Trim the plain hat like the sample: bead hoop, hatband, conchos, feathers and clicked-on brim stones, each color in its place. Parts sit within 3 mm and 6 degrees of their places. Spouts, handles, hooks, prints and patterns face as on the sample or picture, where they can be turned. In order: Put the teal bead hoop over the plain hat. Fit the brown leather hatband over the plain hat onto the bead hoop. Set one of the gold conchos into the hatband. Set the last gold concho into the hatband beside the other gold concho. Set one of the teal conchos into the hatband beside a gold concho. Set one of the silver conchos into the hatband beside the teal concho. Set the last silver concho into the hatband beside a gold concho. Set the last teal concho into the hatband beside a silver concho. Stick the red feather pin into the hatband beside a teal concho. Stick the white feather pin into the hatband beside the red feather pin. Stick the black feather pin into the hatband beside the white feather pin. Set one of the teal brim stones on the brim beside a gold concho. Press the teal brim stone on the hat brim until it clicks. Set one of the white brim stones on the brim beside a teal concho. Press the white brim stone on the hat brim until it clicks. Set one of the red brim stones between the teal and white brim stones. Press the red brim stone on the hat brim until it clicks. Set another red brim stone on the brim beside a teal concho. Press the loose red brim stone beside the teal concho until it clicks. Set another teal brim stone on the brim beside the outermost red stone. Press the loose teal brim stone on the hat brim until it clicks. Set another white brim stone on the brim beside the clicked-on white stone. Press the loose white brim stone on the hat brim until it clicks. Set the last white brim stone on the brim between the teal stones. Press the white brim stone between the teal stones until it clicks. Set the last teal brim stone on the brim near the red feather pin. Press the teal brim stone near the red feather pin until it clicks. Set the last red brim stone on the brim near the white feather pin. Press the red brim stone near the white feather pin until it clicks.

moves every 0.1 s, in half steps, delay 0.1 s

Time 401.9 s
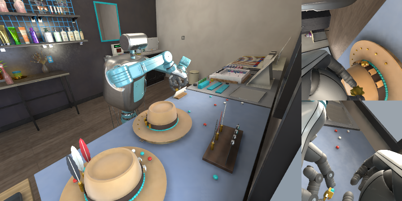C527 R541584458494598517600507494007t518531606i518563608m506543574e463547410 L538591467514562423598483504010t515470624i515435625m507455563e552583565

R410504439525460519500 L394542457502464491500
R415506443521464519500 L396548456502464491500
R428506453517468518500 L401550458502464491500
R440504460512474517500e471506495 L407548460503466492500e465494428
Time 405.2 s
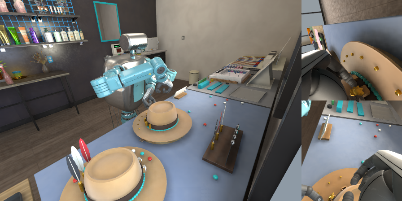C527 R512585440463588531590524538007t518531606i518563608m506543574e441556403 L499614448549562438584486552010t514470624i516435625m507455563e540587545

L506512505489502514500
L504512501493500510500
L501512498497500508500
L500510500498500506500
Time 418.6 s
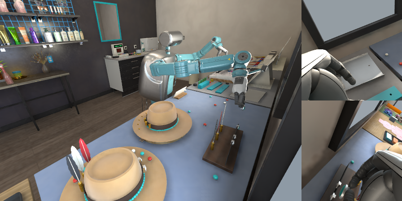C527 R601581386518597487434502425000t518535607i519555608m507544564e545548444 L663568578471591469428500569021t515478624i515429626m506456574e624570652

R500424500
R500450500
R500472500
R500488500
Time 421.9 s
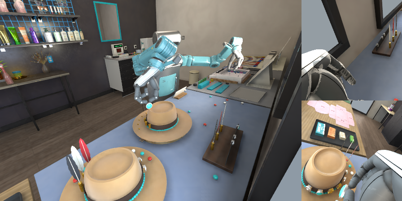C527 R495563364509597479405502468000t518535607i519555608m507544564e484540445 L645568497460591489475500597021t515478624i515429626m506456574e650571581

R527514543495470496500 L459506481502532484500
R539518557495460496500 L450510477500542480500
R548522569494452495500 L442512474500548477500
R553524573495446494500 L438512473500550477500
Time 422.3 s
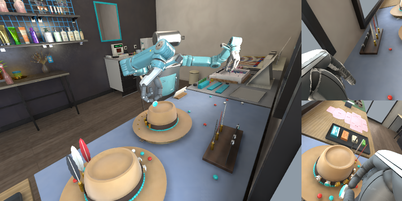C527 R501566373515596478414502449000t518535607i519555608m507544564e465544444 L637570494468595499498500600021t515478624i515429626m506456574e649570573

R555524577496444492500e435520513 L435510473497550478500
R556524578496444492500e443516515 L435512476494550478500
R556526578497444490500e455518513 L437512477491550478500
R556526575499444492500e460520513 L437514474489550479500
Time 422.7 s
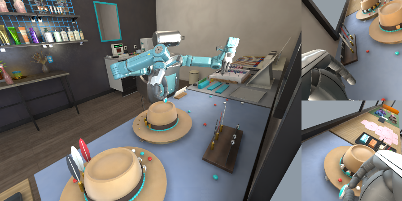C527 R513571389528594482441502419000t518535607i519555608m507544564e451549447 L624573489486599505534500594021t515478624i515429626m506456574e646570563

R557524574499444492500e466518512 L437514474487552480500
R559526575500444490500e469516511 L437514477486552482500
R559526575500444490500 L439512478483550482500
R557524574501442488500 L439514478482550484500
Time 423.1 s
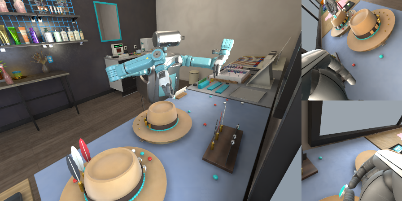C527 R525576406538592494478503403000t518535607i519555608m507544564e444553449 L611576483502600498567500574021t515478624i515429626m506456574e642571554

R557524574503442490500 L439514478481550485500
R558524572503444490500 L439514478480550490500
R560524573503444490500 L440514480479550491500
R560524573504444491500 L442514481478552493500
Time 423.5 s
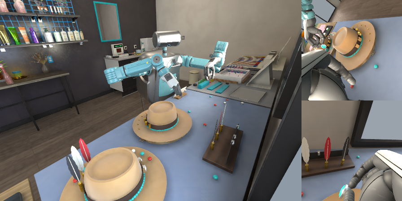C527 R538581422544589512519503402000t518535607i519555608m507544564e441556450 L598578478509598482589500545021t515478624i515429626m506456574e638573547

R560526573504444491500 L443514479478552493500
R561526572507444490500e525510487 L444516478477550497500
R560524570507444490500e535510484 L444516478476550499500
R558522569508446493500e545510481 L445514480477550500500
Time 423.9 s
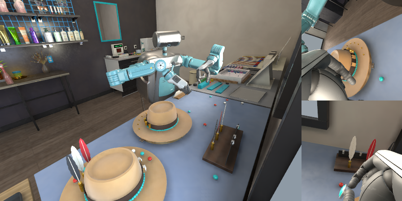C527 R550587439540586532557504418000t518535607i519555608m507544564e445559448 L585581473503593463600500508021t515478624i515429626m506456574e632578540

R556522565508450493500e550514480 L446514479478548503500
R548520556506458495500e551512483 L453512479479542504500
R539516545505466496500 L462512484484536505500
R527510533504476498500 L473506489488526503500
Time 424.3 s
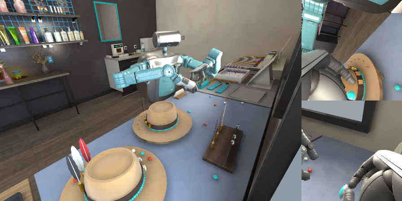C527 R562591453529582549583505444000t518535607i519555608m507544564e455561444 L573584468486586450596500474021t515478624i515429626m506456574e626582535

R517508523504484498500 L480504493492518501500
L491502496496508502500
R503500502
L500500500500500500500
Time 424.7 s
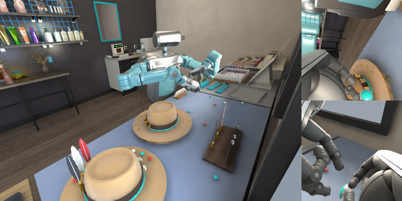C527 R566593459523580555589505455000t518535607i519555608m507544564e460563443 L569585466477582447592500460021t515478624i515429626m506456574e623583532

R500500500
hold
L498506496504500498500
L496512492509500494500
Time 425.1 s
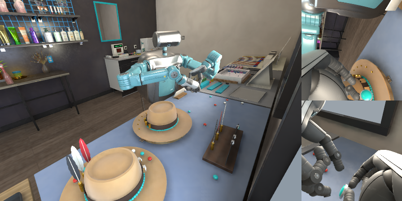C527 R566592459523580555589504455000t518535607i519555608m507544564e460563443 L569585466477582448592500460021t515478624i515429626m506456574e623583532

L492520487512500494500
L491524486512500494500
L492524487
L496520489502500497500
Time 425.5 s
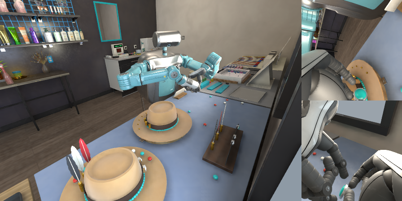C527 R566593459523580555589505455000t518535607i519555608m507544564e460563443 L567590463480587454592500460021t515478624i515429626m506456574e620581529

L498512493
hold
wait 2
Lt500495501i500506500
hold
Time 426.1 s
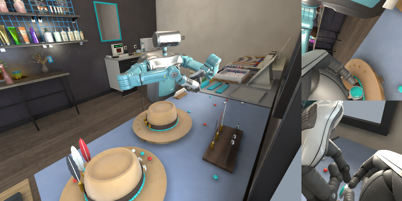C527 R566592459523580555589505455000t518535607i519555608m507544564e460563443 L567592462481587455592499460021t515478624i515429626m506456574e618582528

Lt500495500i500506500
Lt500494500i500506500
Lt500494500i500501500
Lt500499499i500503499
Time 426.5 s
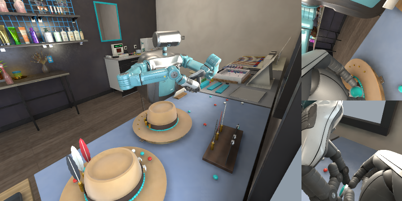C527 R566592459523580555589505455000t518535607i519555608m507544564e460563443 L567592462481587455592499460012t515473625i515435626m506456574e618582528

Lt501494498i501509498m500500499
Lt501488496i502515495m500500497
Lt501484495i502518494
Lm500500497
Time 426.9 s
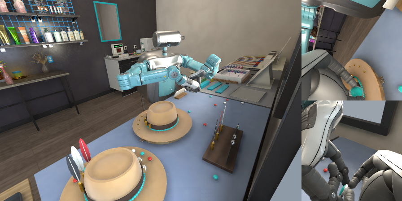C527 R566592459523580555589504455000t518535607i519555608m507544564e460563443 L567592462481587455592499460010t515471624i515436626m506456573e618582528

Li503516495m500500497
Lm500500497
Lm500500497
hold
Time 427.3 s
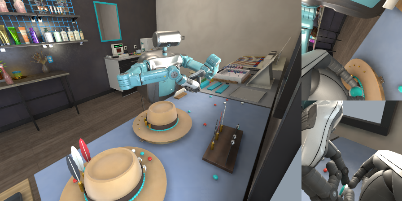C527 R566592459523580555589505455000t518535607i519555608m507544564e460563443 L567592462481587455592499460010t515471624i516436625m506456569e618582528

Lm500500497
Rt500503498i500497498
Rt499500500i500499500 Lm500500497
Rt500499500i500501500
Rt500498500i500502500
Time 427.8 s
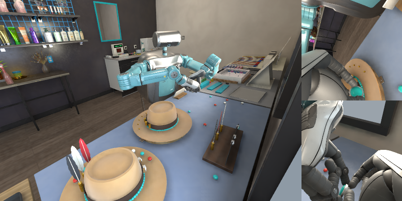C527 R566592459523580555589505455000t517535607i519555608m507544564e460563443 L567592462481587455592499460010t515471624i516436626m506456565e618582528

Rt501497500i500503500 Lt502485496m500499498
Rt500495500i499507500m500499503
Rt500497500m500500506
Rt500499500m500500506
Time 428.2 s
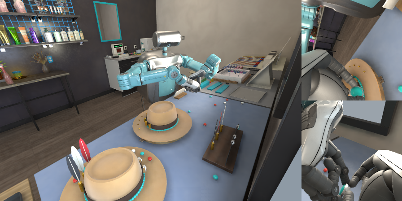C527 R566593459523580555589505455005t518532607i518559608m507544564e460563443 L567592462481587455592499460010t515471624i516436626m506455563e618582528

Rm500500506
Rm500500505
R499494494m500500503 L499494504
R495480486m500500502 L500482510
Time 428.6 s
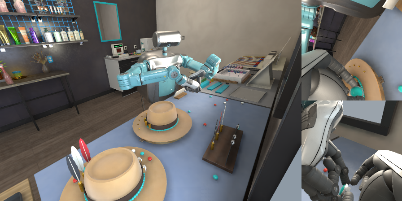C527 R566592459523580555589505455007t518531607i518563608m507543572e460563443 L567592462481587455592499460010t515471624i516437626m506455562e618582528

R484474478498494503500 L486484509494498498500
R471474473496482509500 L462502501487496498500
R459486474492470514500 L435520493481496495500e490518497
R452504481489458517500 L415528486476494492500
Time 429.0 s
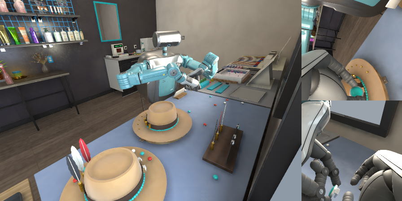C527 R562588455518582554591507460007t518531607i518563608m507543574e460562443 L563590463483585451592496461010t515471624i516437626m506455562e619582529

R448516488488450519500 L401534482472492491500
R447522490485448519500 L395538480470494490500
R446522492484450518500 L396540481470496490500e460510480
R446522492482450517500 L402546481473496489500e470488480
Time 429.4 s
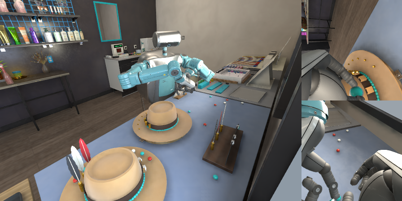C527 R550591451489587548598517492007t518531607i518563608m507543574e463562442 L544596459491575434593483468010t515471624i516437626m506455562e612587526

R450520492482452514500 L417550484476496492500e479474479
R456518494483458512500 L436550489482498494500e483472482
R468514496488468509500 L456544492486498495500e485478486
R477510497491478506500 L473534492e489486492
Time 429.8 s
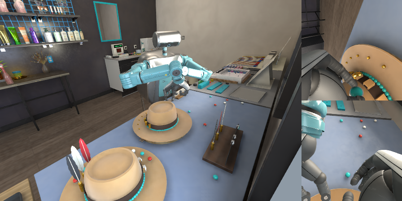C527 R539595449467590529594528522007t518531607i518563608m507543574e465561442 L526606456497563422592472474010t515471624i516437626m506455562e606583521

R487506498495488504500 L485522496497500498500e494494495
hold
hold
hold
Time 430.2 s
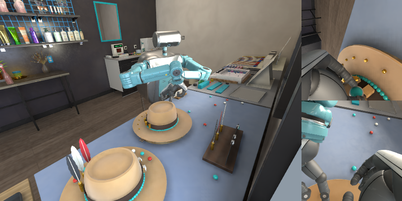C527 R535597448461590522590531531007t518531607i518563608m507543574e465561442 L522611455499560420592469476010t515471624i516437626m506455562e605581520

L499504494495498504500
L499508492492496507500e506504505
L499510492491496508500e508500503
L497508490492496507500e506500502
